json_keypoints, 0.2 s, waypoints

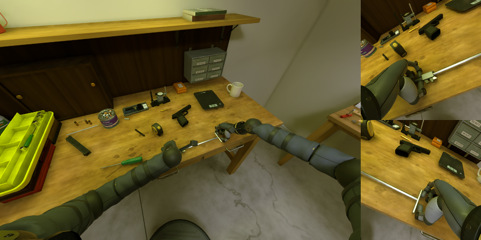R 593 -200 -4, -11 23 -97, 91 42 0, 11, tips 15 28 106, 17 65 108, 6 43 74, -10 41 66, -22 39 60. L 477 44 -7, 11 -20 -97, -88 -47 0, 0, tips 18 -37 104, 24 -59 106, 6 -45 63, -10 -43 56, -22 -41 50. Head 3 46. Camera 129 4 614, 69 4 -72, 5 -100 0
{"right": {"points": [605.2, -227.1, 112.3, 578.6, -206.3, -3.9, 606.6, -193.2, -3.9], "thumb": [15.5, 28.4, 106.1], "index": [17.4, 65.4, 107.6], "middle": [6.5, 43.3, 74.3], "ring": [-10.2, 40.5, 65.8], "little": [-21.8, 38.9, 59.6]}, "left": {"points": [464.0, 68.4, 110.0, 467.9, 39.3, -6.8, 485.8, 48.9, -6.8], "thumb": [18.4, -36.5, 103.9], "index": [23.6, -59.2, 105.8], "middle": [6.0, -44.6, 62.6], "ring": [-9.8, -42.8, 55.7], "little": [-21.9, -41.4, 50.5]}, "head": [0.054, 0.804]}

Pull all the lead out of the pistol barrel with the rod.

{"right": {"points": [590.0, -189.6, 106.8, 561.0, -169.1, -8.9, 589.7, -154.4, -9.0], "thumb": [24.5, 27.4, 108.1], "index": [17.3, 64.8, 108.1], "middle": [6.1, 43.2, 73.9], "ring": [-10.3, 40.7, 65.3], "little": [-21.5, 38.8, 59.6]}, "left": {"points": [466.9, 59.8, 110.6, 470.5, 29.3, -5.8, 488.4, 38.3, -5.9], "thumb": [19.2, -50.0, 97.4], "index": [21.3, -46.9, 99.7], "middle": [6.0, -44.7, 63.4], "ring": [-10.0, -42.2, 56.0], "little": [-21.5, -41.4, 50.4]}}
